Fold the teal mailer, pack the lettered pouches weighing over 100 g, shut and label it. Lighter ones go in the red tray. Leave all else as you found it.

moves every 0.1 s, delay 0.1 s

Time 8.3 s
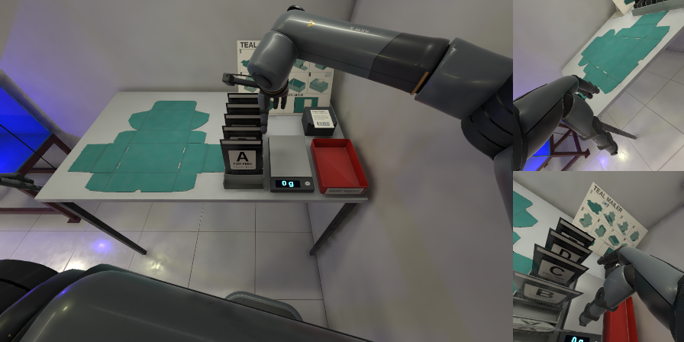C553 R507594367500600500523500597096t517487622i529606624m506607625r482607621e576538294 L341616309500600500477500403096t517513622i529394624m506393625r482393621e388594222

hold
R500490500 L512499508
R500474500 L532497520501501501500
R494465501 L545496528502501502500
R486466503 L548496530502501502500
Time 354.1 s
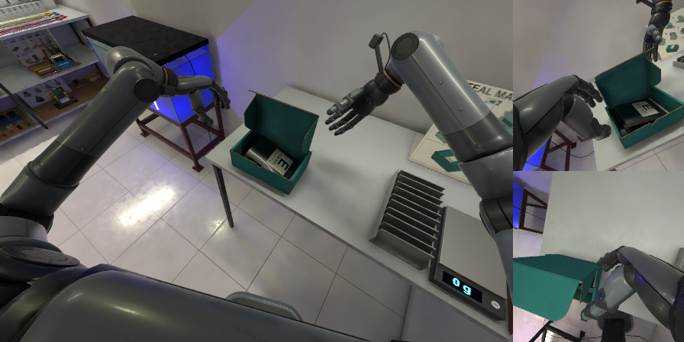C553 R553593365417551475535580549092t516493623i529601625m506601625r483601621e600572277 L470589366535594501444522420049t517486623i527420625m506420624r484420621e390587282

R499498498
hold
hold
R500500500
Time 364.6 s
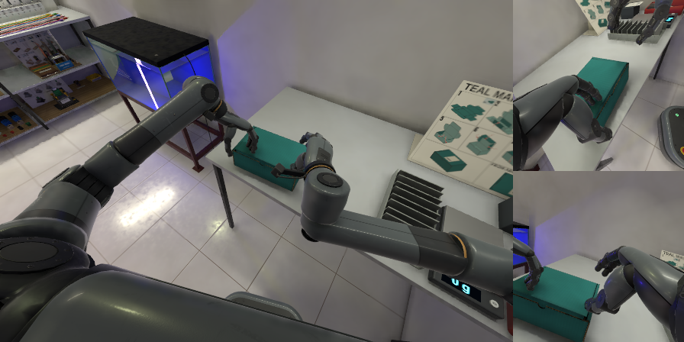C553 R528605341481580557549457576060t517508623i527585625m506585625r484585621e607589259 L485623362502594467408489462060t517492623i527415625m506415625r484417621e408590302

hold
Lr499489501
hold
Lr499489501
Lr499488501
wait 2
L499508500r499487501
L499504500
L499501500r499488500
L500496500
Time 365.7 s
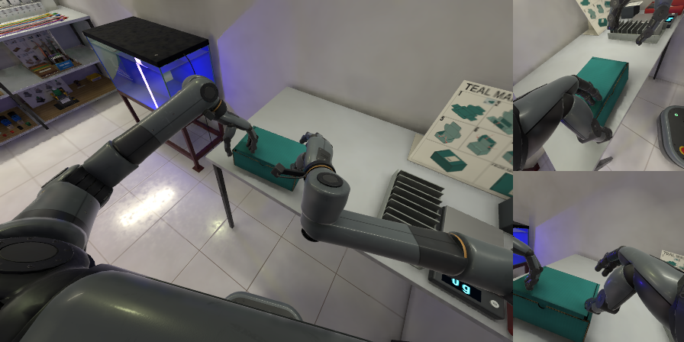C553 R528605341481580557549457576060t517508623i527585625m506585625r484585621e607589259 L485622361502594466408488462060t517492623i527415625m506415625r484414622e408589302

L501485501
L501476501
L501480501r501506500
Lr501510500
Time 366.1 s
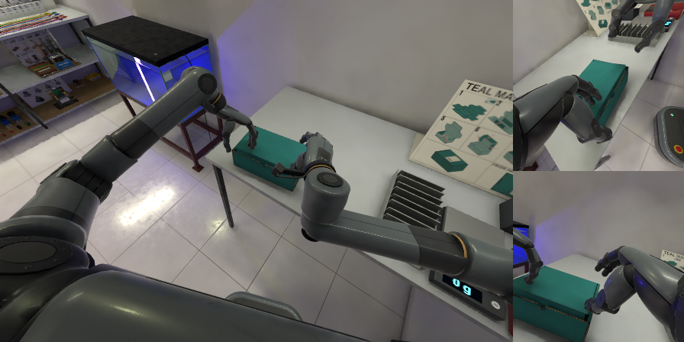C553 R528605341481580557549458576060t517508623i527585625m506585625r484585621e607589258 L485616361501593464409486462060t517492623i527415625m506415625r483404621e408587302

L500499500r501509500
hold
R502502499499499500500t500503500i500497500m500497500r500497500 L498500501500499499500t500498501i500502500m500502500
R509507494494497500500t500506500m500499500 L486501509502494497500t500495501m500501500r500503500
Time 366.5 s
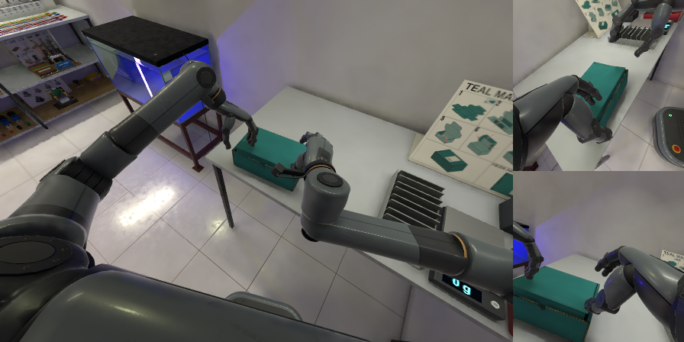C553 R528605341481580557549458576060t517508623i527585625m506585625r484585621e607589258 L485614361500593464409486462060t517492623i527415625m506415625r484413621e409586303

R516513490488494500500t500503500i500498500m500498500r500498500 L474502518504488494500t500498500m500502500r500502500
R517518491485492501500t500504500i500498500r500497500 L471505519505484492500t500496500i500502500r500504500
R513521494485492501500t501512499i499493499m500495499r500495500 L475507517506483492500t501488498i499507499m500505499r500505500
R509524497486492500500t500503500i500495500m500495500e510485494 L481509514506484492500t500498500i500503500m500504500
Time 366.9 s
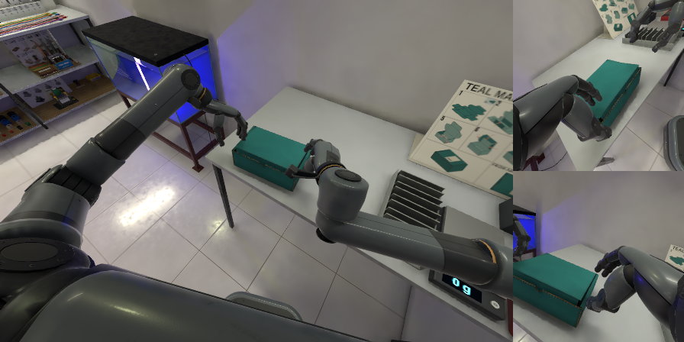C553 R533611338476587543542470585054t517513623i527582625m506583625r484582621e613584252 L477615367513594469415495448055t517488624i527417625m506417625r484416621e403588298

R505526500487493500500t500503500i500495500m500495500r500495500 L486510511506484493500t500492499i500505499m500504499r500504500
R500528503492496500500m500496500 L490512507505484493500t500502500i500501500m500501500
R496528505t500506500i500497500m500499500 L495514504505486493500t500497500i500502500m500501500r500504500
R493521505t500500501i500499500m500498500 L501520501504491495500t501489499i499507500m500504500
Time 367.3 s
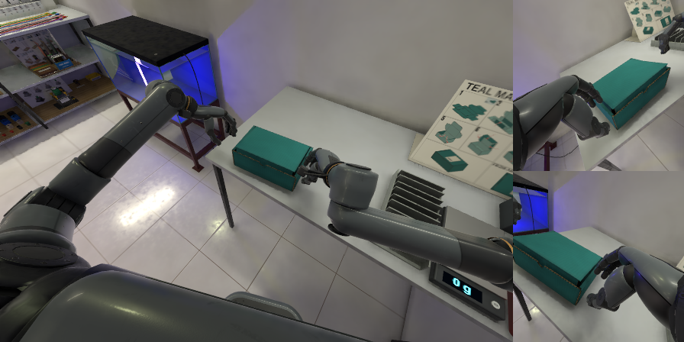C553 R535622337473593525534485593042t517518623i526576624m506577625r485576621e615581251 L471619373530594482430509429042t517481623i526423624m506421624r485422621e397592288

R493511504500500500500t500505500i500497500m500498500 L505524499t500500501i500502500m500504500
R496504503t500497500i500501500m500499500 L508519497t500494499i500504500
Ri500501500 L508510497t499506500i500498500
L505503497t500505500
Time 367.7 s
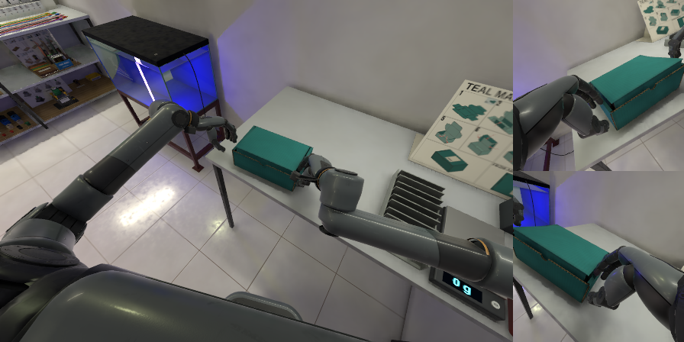C553 R533628338473593524533486593036t517522624i526574624m506575624r485576621e613585252 L473627373535593488436514424035t517477623i526427624m506425624r485424621e398597283

hold
hold
hold
hold
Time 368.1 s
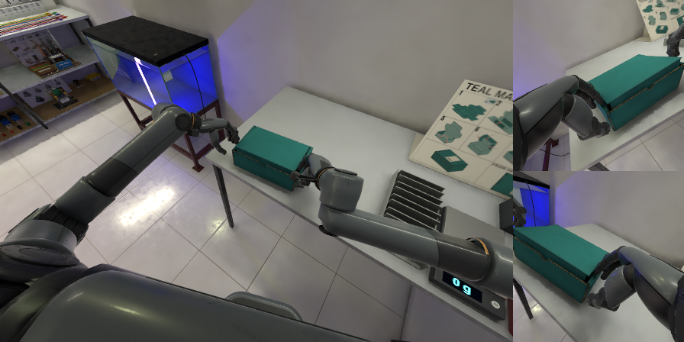C553 R533628339473593524534486593041t517518624i526575624m506575624r485576621e613585253 L474628372535593488436514424040t517481623i526425624m506425624r485424621e398598283

L500500500
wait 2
R501500500
hold
L500500500
hold
R499500500
R498500501 L501500499
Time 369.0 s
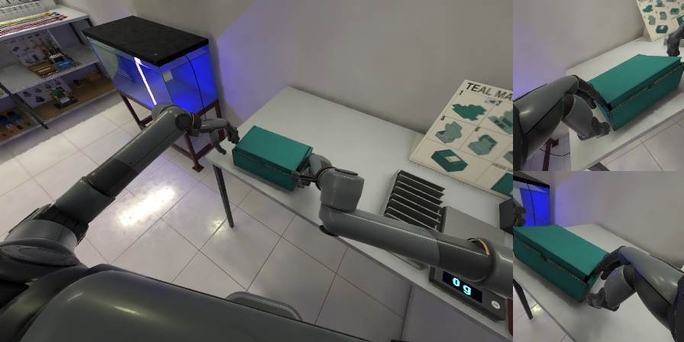C553 R533628339473593524534486593041t517518624i526575624m506575624r485576621e613585252 L474628372535593488436514424040t517482623i526425624m506425624r485424621e398598283

R498500501 L502500499
R498500501 L502500499
L502500499
Li500499501
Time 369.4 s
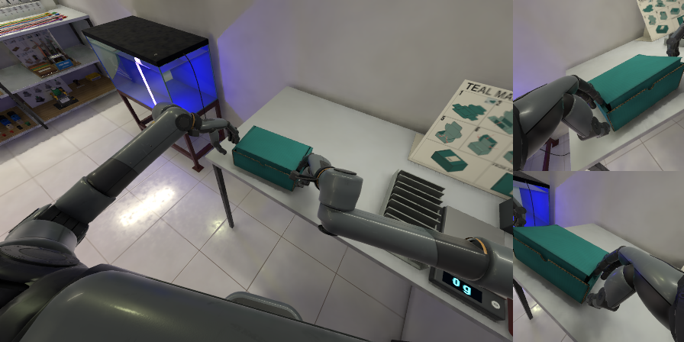C553 R533628339473593524534486593040t517518624i526574624m506575624r485576621e612585253 L474628372535593488437514424040t517482623i526426624m506425624r485424621e398598283

L502500498
Li500498501
Ri500502501
hold
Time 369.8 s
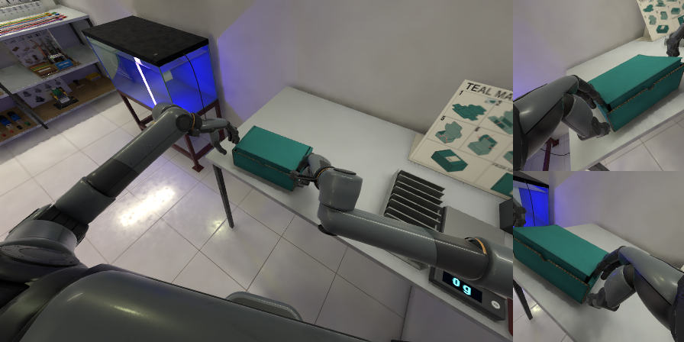C553 R533628339473593524534486593040t517518624i526574624m506575624r485576621e612585253 L474628372535593488437514424040t517482623i526426625m506425624r485424621e398598283

Li500497500
hold
hold
R498499501 L502499499
R498497501i500503500 L502497499i500497500
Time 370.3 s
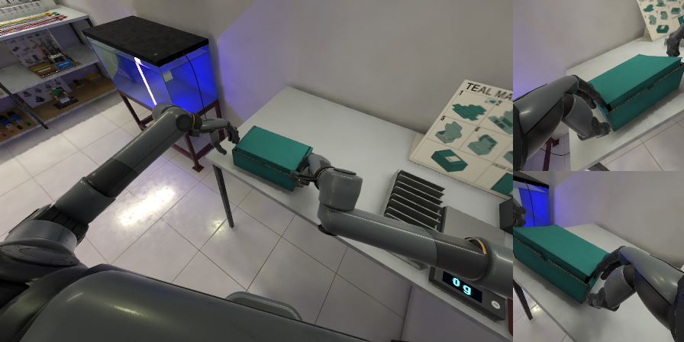C553 R533628339473593524534486593040t517518624i526574625m506575624r485576621e612586253 L474628372535593488437514424040t517482623i526426625m506425624r485424621e398598283

R499494501 L502494500
R499491501 L503491500
R499489502 L503489501
R500488503 L503488501i500497500
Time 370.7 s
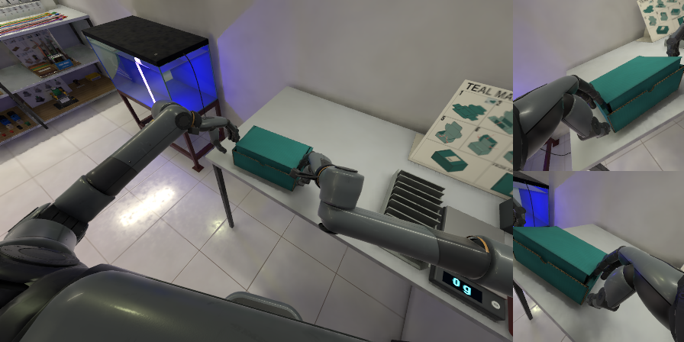C553 R533627339473593524534486593040t517518624i526574625m506575624r485576621e612585253 L474626372535593488437514424040t517482623i526426624m506425624r485424621e398597283

R500487503 L503488502i500496501
R500487504i500503500 L504487502
R500489503 L503490502
R499494502 L503495501
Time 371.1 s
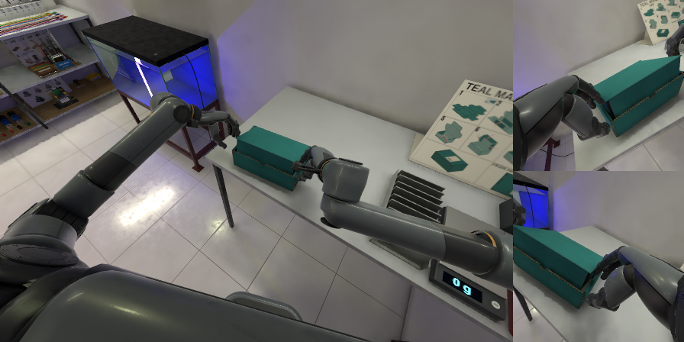C553 R533622340473593524534486593040t517518624i526575625m506575624r485576621e613583254 L475622373535593488437514424040t517482623i526425625m506425624r485424621e398596285

R498497501
hold
hold
Li500497500
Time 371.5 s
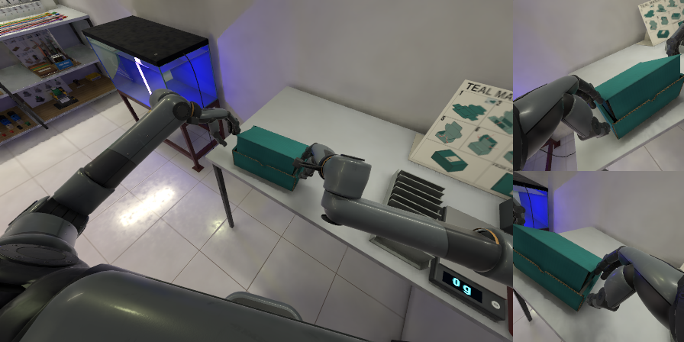C553 R534620341473593524534486593041t517518624i526575624m506575624r485576621e613582254 L475620374535593488437514424040t517482623i526425625m506425624r485424621e398595286

R499496502 L502497500
R500490504 L504491502
R502484507 L506485506i500498500
R503480510i500503501 L507481509
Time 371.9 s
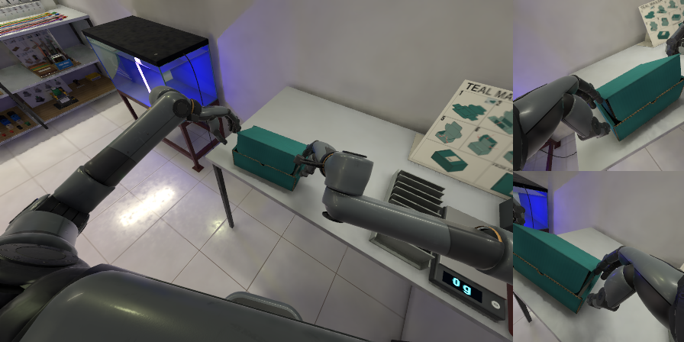C553 R534618342473593524534486593040t517518624i526575624m506575624r485576621e613581255 L476617375535593488437514424041t517482623i526424625m506425624r485424621e399595287

R506477513 L509479512
R508475517 L511477516
R510476521 L514478519i500499500
R512477524 L516479523
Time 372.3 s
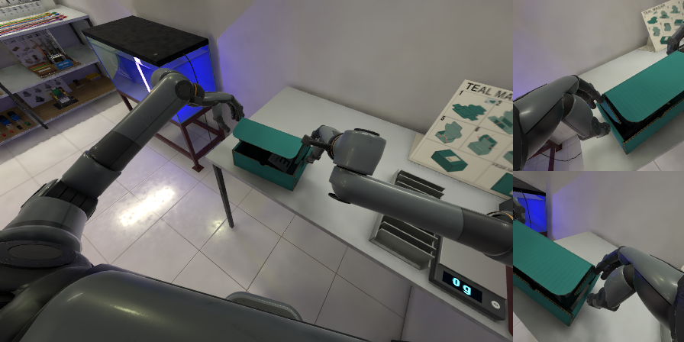C553 R538608348473593524534486593041t517518624i526576625m506575624r485576621e614577257 L479608381535593488437514424041t517482623i526424625m506425624r485424621e402592294

R513479527 L517481525i500499500
R514483529i500502500 L518485527
R515488530501499501500 L519489528
R516492530 L520492529
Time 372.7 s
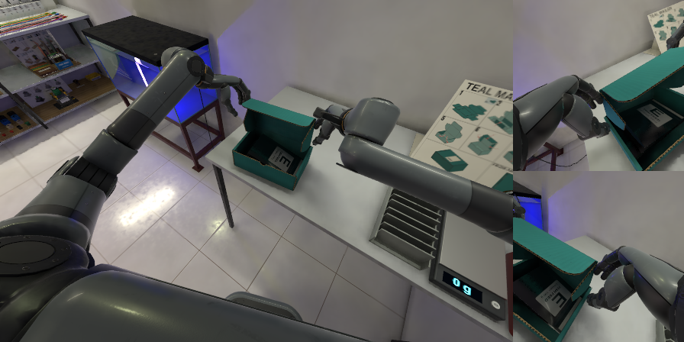C553 R543602358473593524534486593041t517518624i526575625m506575624r485576621e614572261 L485602391535593488437513424040t517482623i526425624m506425624r485424621e411587304

R515496529i500503499 L519496528
R514499527 L518499525i500498501
R511502523 L515502521
R508503517 L512504516i500497501
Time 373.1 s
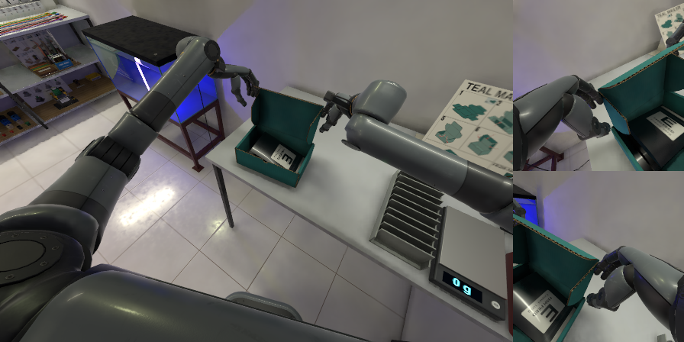C553 R551601370473593524534486593040t517518624i526575624m506575624r485576621e612571264 L492601403535593487437514424040t517482623i526426624m506425624r485424621e423582313

R504503511i500502501 L508504510
R500501505500500500500i500502501
L503501500
Li500497500
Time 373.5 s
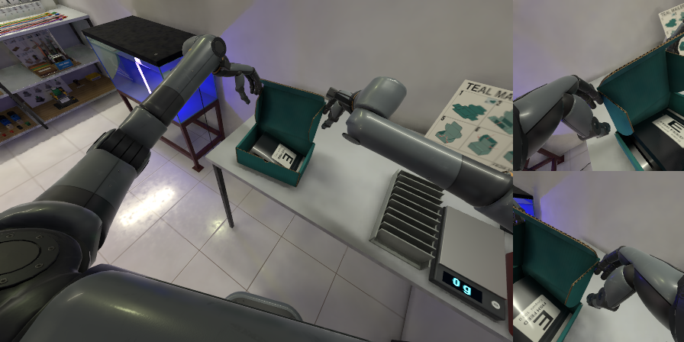C553 R553602375473593524534486593041t517518624i526576624m506575624r485576621e610571266 L494602408535593488437514424040t517482623i526426625m506425624r485424621e428580316

Ri500501501
R500502503502499499500 L504502503502501499500
R502505509505499497500 L507504508505501498500
R505510514509499496500i500501500 L510508513509501496500
